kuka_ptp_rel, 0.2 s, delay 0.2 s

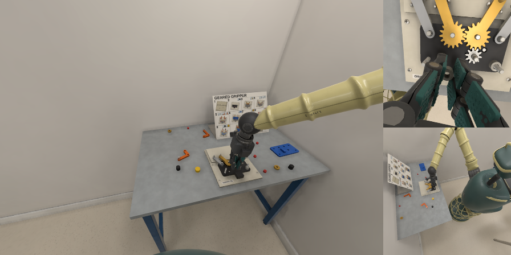R joints 147 37 29 130 119 49 55, 558 -191 84, 0 6 -100, 4 -100 -6, 13. Torso joints 560. Base. Camera 139 3 577, 82 3 -57, 4 -100 0

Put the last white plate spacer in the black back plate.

PTP_REL {A1 -0.70, A2 -0.39, A3 0.92, A4 -0.04, A5 -0.14, A6 0.06, A7 -1.72}
GRIP(0.2)
